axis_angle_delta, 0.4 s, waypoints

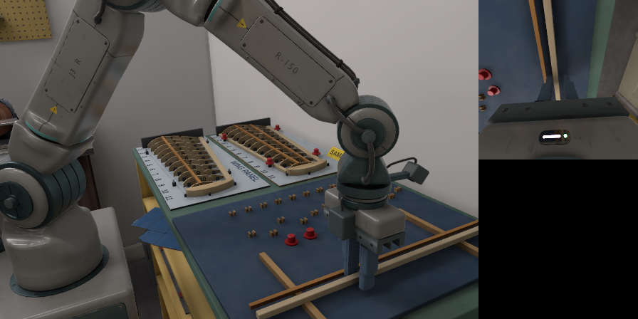R 478 -301 34, 0 0 -100, 2 -100 0, 22. Base. Camera 161 -663 387, 34 88 -34, 92 -39 -7

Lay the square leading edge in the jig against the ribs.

position: 0.0 0.0 -0.1; gripper: 0.0
